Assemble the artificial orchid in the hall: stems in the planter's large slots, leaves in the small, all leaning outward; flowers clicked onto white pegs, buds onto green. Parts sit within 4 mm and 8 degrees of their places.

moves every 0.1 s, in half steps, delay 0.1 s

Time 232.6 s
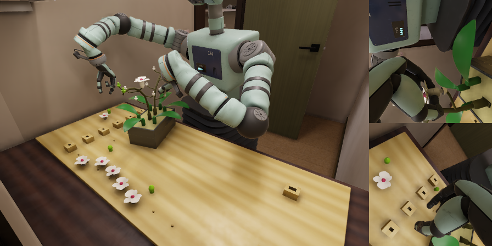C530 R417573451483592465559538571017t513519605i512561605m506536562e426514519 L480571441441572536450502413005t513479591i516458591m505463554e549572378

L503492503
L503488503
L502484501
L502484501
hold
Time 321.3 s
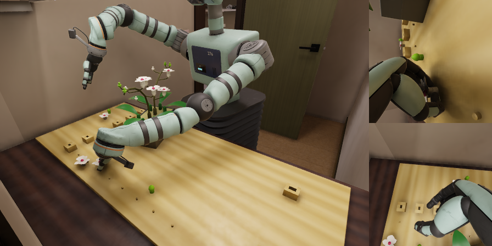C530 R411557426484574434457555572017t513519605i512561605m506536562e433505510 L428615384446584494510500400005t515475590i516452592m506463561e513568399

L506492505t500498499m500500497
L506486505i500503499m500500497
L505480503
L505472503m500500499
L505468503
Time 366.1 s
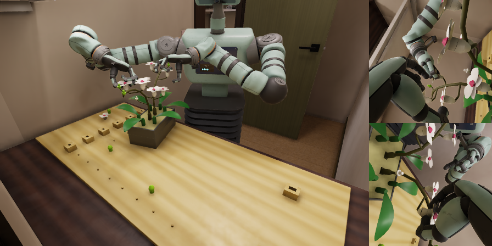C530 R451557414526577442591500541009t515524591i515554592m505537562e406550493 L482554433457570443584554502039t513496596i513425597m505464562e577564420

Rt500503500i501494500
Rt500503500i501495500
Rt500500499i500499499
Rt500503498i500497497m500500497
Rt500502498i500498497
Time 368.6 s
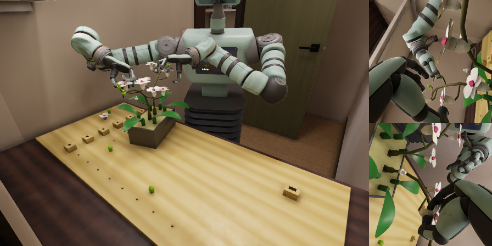C530 R451558414525575438591504541005t513526591i516548592m505538553e406551494 L482555433457570443584554502039t513496596i513425597m505464562e578564420

Rt502511495i502490494
R503494503
Rt502512494i502488493
Rt502511495i502490494
Rt502512494i502488493
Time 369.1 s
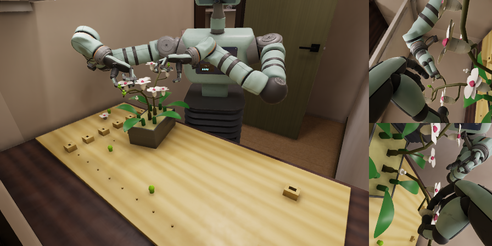C530 R451557414525574438591503541005t515526591i517548592m505538553e406551494 L483554433457570443584554502039t513496596i513425597m505464562e578564420

Ri501488492
Rt501506497i501494496
Rt501500500i502500500
Rt501499500i502501500
R503498503t500498500i500502500
Rt500497500i500503500
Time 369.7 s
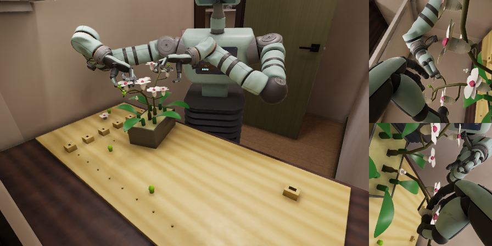C530 R451557414525574438591504541006t515525591i517549592m505538553e406551494 L483554433457570443584554502039t513496596i513425597m505464562e578564420

Rt500496500i500504500
Rt499492500i499510500m500500503
Rt498489500i497514499m500499507
Rt498486503i497518501m500500506
Rt498487507i497516505m500500505
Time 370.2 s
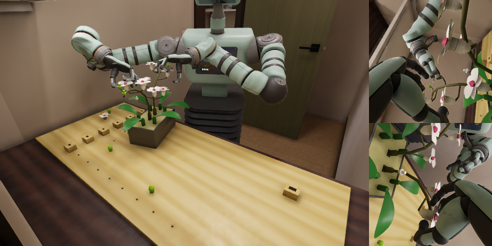C530 R451557415525574438591504541022t514515591i515561592m505537557e406551494 L483554433457570443584554502039t513496596i513425597m505464562e578564420

Rt499491505m500499504
Rm500499503
hold
hold
R503488503
R503474503m500500501
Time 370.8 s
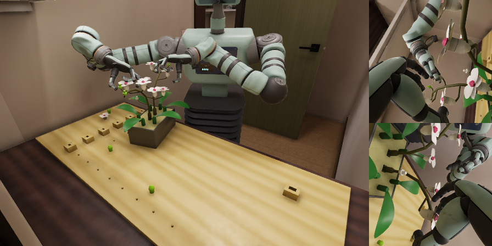C530 R451557415525574438591504541039t512504597i513574597m505536562e406551494 L483554433457570443584554502039t513496596i513425597m505464562e578564420

R504460501499504496500
R508454498497510490500
R514458492498516486500
R522466481499524482500
R526474476500528477500
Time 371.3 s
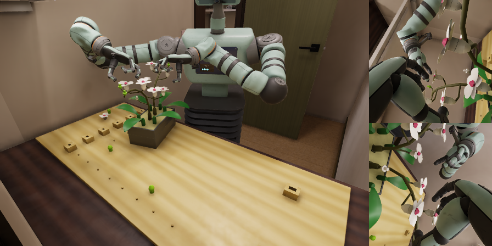C530 R453548414525572436594498534039t513504597i513574597m505536563e406548494 L483554433457570443584554502039t513496596i513425597m505464562e578564420

R528476475502530477500
R531476477504530476500
R534478480506528477500e501496496
R534478482507528479500
R534478482508528479500
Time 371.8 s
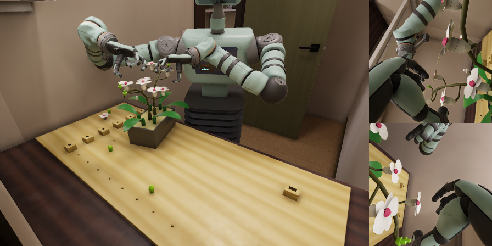C530 R460542406521570432597477507039t513504597i513574597m505536563e406549493 L483554433457570443584554502039t513496596i513425597m505464562e578564420

R532478482511528480500
R533480484513528480500
R533480484515528481500
R532478487516528483500
R532476487516528483500
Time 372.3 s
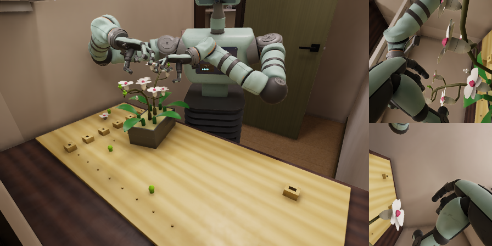C530 R468538401517575435589460477039t513504597i513574597m505536563e407542490 L483554433457570443584554502039t513496596i513425597m505464562e578564420

R532478487516528483500
R530478487518528484500
R528476488519528486500
R526476488519528488500
R524478489518526489500
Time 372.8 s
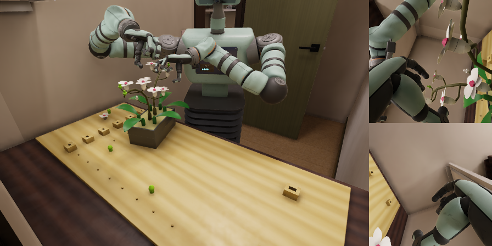C530 R476532397512583445572455448039t513504597i513574597m505536563e409533484 L483554433457570443584554502039t513496596i513425597m505464562e577564420

R518480491516524491500
R514482492513518494500
R511484495509512495500
R507488496505508496500
R506492498
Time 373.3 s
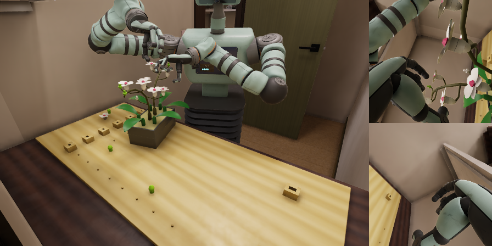C530 R480528394509589455557459429039t513504597i513574597m505536563e413527476 L483554433457570443584554502039t513496596i513425597m505464562e577564420

R504494501500502500500
hold
hold
L502498501
R502500501 L502500501
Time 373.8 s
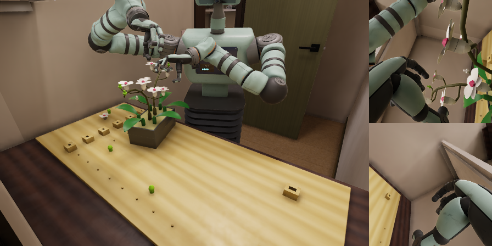C530 R480528394508589456555459427039t513504597i513574597m505536563e414527475 L483554433457570443584554502039t513496596i513425597m505464562e577564420

Re501494502 Le512494507
Re500486506 Le520484511
Re500482508 Le523480514
Re500486508 Le523482514
Re502484508 Le523478514
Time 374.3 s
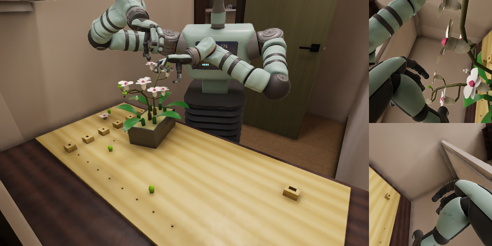C530 R480528394508589456555459428039t513504597i513574597m505536563e414524477 L483554433457570443584554502039t513496596i513425597m505464562e580562422

Re502482508 Le521476515
Re502482508 Le519476515
R502496501e502486506 L502498501e517478514
R503496503e501490504 Le513484511
R503496503e502490501 L502496501
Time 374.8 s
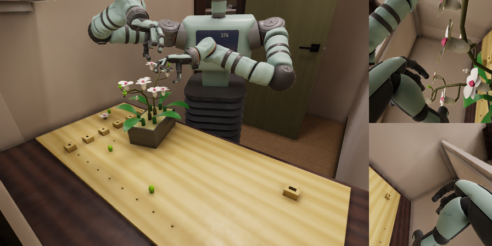C530 R480528394508589456555459428039t513504597i513574597m505536563e414519480 L482554433457570443584554502039t513496596i513425597m505464562e585555426

Re503498497 L502496501
hold
R502496501
hold
hold
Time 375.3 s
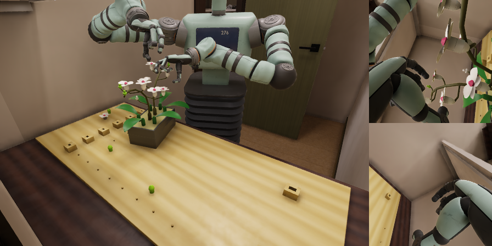C530 R480528394508589456555459427039t513504597i513574597m505536563e414518480 L483555433457570443584554502039t513496596i513425597m505464562e586554427

hold
B499508500
B498522499
B498535498
B497541498
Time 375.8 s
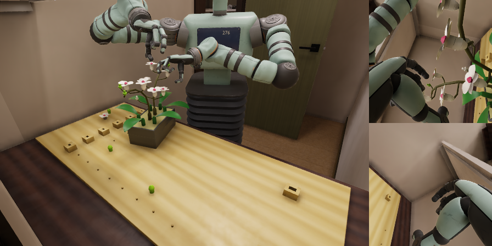C530 R484528394509589456555458427039t513504597i513574597m505536563e419518480 L486555433457570443585553502039t513496596i513425597m505464562e590554426

B497537499
B498524500
hold
hold
hold
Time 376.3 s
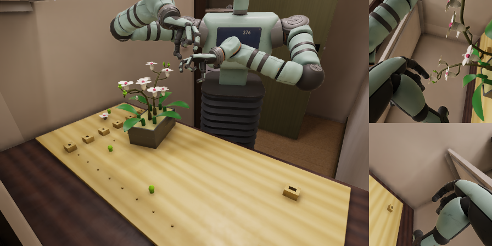C530 R501527392507589456555460427039t513504597i513574597m505536563e433518479 L503554431456570443584555502039t513496596i513425597m505464562e605554425

hold
hold
hold
hold
hold
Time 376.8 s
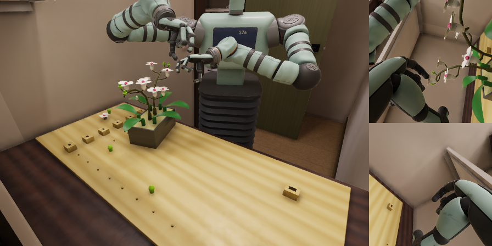C530 R500527392508589456555459427039t513504597i513574597m505536563e433518479 L502554431456570443584554502039t513496596i513425597m505464562e605554425

hold
hold
R493500506502504501500 L506496500502496501500
R486502510506510500500 L513496501507492504500
R473506516509516502500 L517496501512486505500
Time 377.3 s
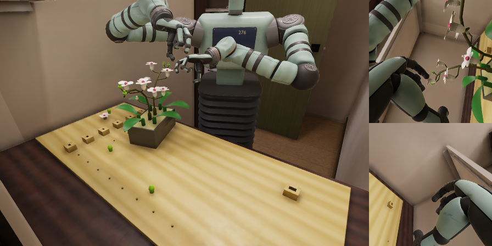C530 R497528393507590457553460425039t513504597i513574597m505536563e433518480 L501554431457571444584554504039t513496596i513425597m505464562e604554425

R459512522513522502500 L519496501514480506500
R446516530516528504500 L518496499517476508500
R439516532518532503500 L522496496521472508500
R439518534518532505500 L524496497521472508500
R441518534518532505500 L526496497519472509500
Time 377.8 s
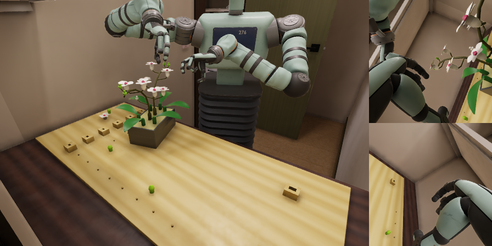C530 R482533400496595469534472410039t513504597i513574597m505536563e429513488 L507554430464577448576557531039t513496596i513425597m505464562e602563430

R442518536518532505500 L526496495519470509500e480534531
R440520538519532507500 L526496495519470509500
R438520539517532508500 L524496495519470509500
R438522539517532508500 L524496497519472509500
R439522540517532508500 L524496497517474510500
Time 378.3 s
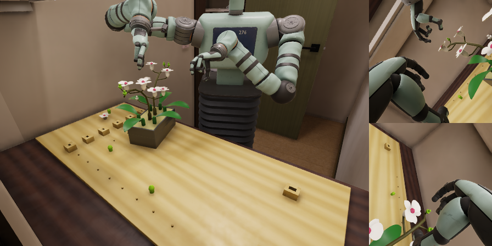C530 R465540410484598488506489401039t513504597i513574597m505536563e427508498 L513554429470584454559554560039t513496596i513425597m505464562e596574440

R439522542515532508500 L522496498515474508500e481516526
R439524542515532508500 L518496497512478507500e486502510
R440526544515532508500 L516496498510484505500e492498500
R440528544513532511500 L513498501507488504500e495498497
R440528544513532511500 L507498502505492503500e497496497
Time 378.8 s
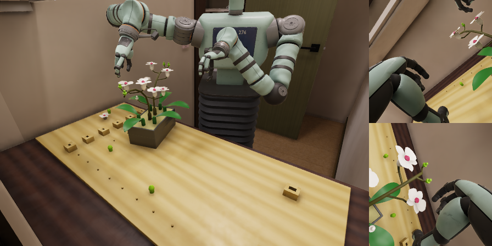C530 R447548422477597508476502403039t513504597i513574597m505536563e427505506 L518554428472587460542548577039t513496596i513425597m505464562e592578446

R440528546513532509500 L504496501
R442532550513532509500
R442534550512532511500
R442534550510532512500
R444538551509532510500
